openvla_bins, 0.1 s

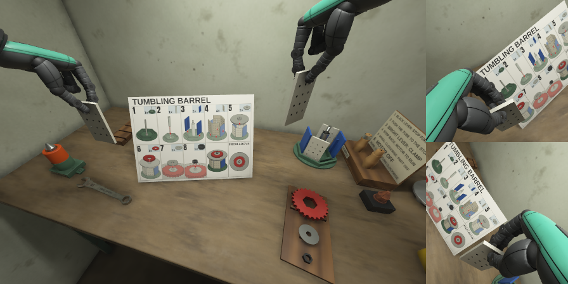R 172 -125 296, 0 76 65, -50 -57 66, 1, tips 15 37 124, 23 53 126, 7 53 125, -10 42 56, -22 41 51. L -277 -81 352, 25 78 58, -26 63 -73, 1, tips 15 -37 125, 24 -53 125, 6 -53 126, -10 -43 56, -22 -42 50. Base. Head 0 36. Camera 496, 0 -76 -65

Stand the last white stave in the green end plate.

128 128 128 128 128 128 0 128 128 128 128 128 128 128 128 128 128 128 128 128 128 128 128 128 128 128 128 128 0 128 128 128 128 128 128 128 128 128 128 128 128 128 128 128 129 127 128 128 128
